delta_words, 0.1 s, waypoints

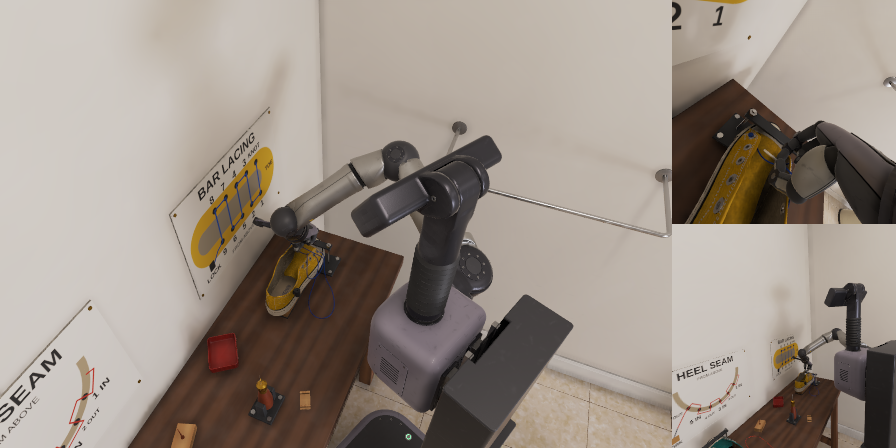R -91 979 835, -10 99 -5, 55 10 83, 0, tips 15 33 91, 16 43 92, 5 38 53, -9 36 47. Base. Camera 1098, 0 73 69, 100 0 0

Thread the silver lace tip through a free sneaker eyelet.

R down 6 tipaway 1 tipleft 1t502514491i503487490m500500500r500499501 B500500500
